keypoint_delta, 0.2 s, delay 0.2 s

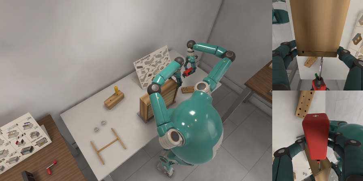R 450 1133 1050, 5 88 -47, 53 -42 -74, 35, tips 0 -27 145, 12 25 146, -12 25 146. L 296 1124 923, 0 100 0, -59 0 81, 87, tips 0 53 146, 12 -52 147, -12 -52 147. Base. Camera 1403, -1 80 60, 100 2 0

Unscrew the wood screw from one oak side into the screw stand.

R504499503506494488491506510t500542477i500465484m500463482 L501500500510499488492499512t500448486i500543492m500543493 B500500500
